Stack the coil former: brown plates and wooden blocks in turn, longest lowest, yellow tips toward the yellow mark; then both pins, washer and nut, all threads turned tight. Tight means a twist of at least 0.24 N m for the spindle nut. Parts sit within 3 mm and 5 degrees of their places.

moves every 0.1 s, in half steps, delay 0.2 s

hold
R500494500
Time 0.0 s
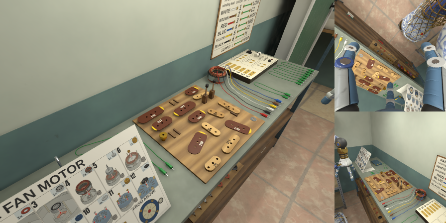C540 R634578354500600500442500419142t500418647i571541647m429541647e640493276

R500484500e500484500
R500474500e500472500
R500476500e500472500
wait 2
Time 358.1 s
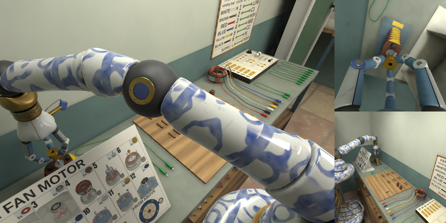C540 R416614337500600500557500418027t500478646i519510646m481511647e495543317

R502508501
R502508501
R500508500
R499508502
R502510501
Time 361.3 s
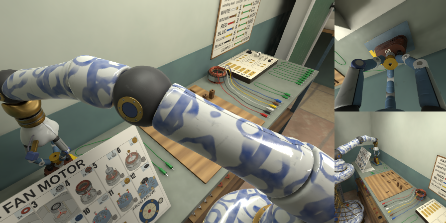C540 R417618337500600500408500539027t500479646i519510646m482511646e493542311

R500498500498602499500
R502500501500602500500
R502500501500602500500
R502500501498602499500
R502500501498602499500i486495494m510493496
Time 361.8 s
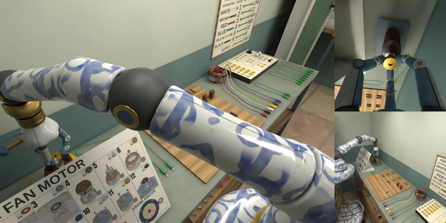C540 R417619337500600500479500598027t500479646i519510646m482511646e491542308

R502500501500602500500
R502500501500602500500
R502500501500604500500
R501500503498602499500
R501500503498602499500
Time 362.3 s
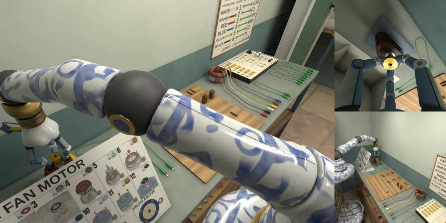C540 R417619337499600500569501572027t500478646i519511646m481510646e491541305

R502500501500598500500m512495495
R502500501500590500500
R502500501500574500500
R502500501500552500500
R504500502500530500500
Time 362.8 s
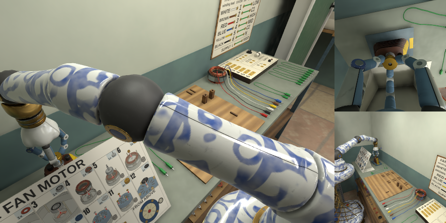C540 R416618337499600500600501495027t500478646i518511646m481510647e490541303

hold
hold
R502498501500500500500
hold
hold
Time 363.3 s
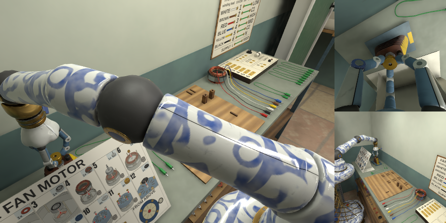C540 R416618337499600500598501481027t500478646i518511646m481510647e490541302

hold
R500498500500500500500
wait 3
R502498501
R502500501500498500500t500505498i494497498m506498498
R502500501500494500500t500501500i500500501m501500500
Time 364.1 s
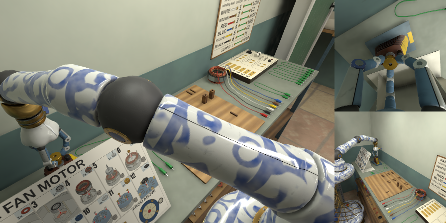C540 R416618337499600500598501481027t500478646i518511646m481510647e490541302

R504500502500482500500t500499500i501500500m499500500
R502500501500464500500t500498500i501501500m499501500
R502500501500438500500t500498499i502501499m499502499
R500500500500412500500t500498500i503502500m498502500
R498500499500396500500t500498500
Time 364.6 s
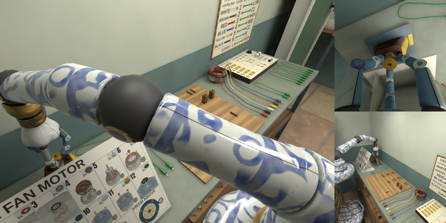C540 R417619337499600499600501502031t500476647i520512647m479511647e490541303

R500500500500392500500i502501500m498501500
R499500502500390500500m498501500
R500498500501390503500i501501500
R500500500501392503500
R500498500500392500500
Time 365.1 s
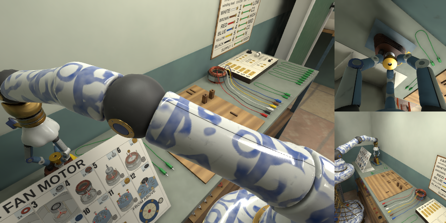C540 R417619337500600499553501584037t500473646i523513646m477513647e491543307

R500500500500390500500t500499500i501500500
R500500500500390500500
R500498500500390500500
R500500500499392502500
R500500500499392502500
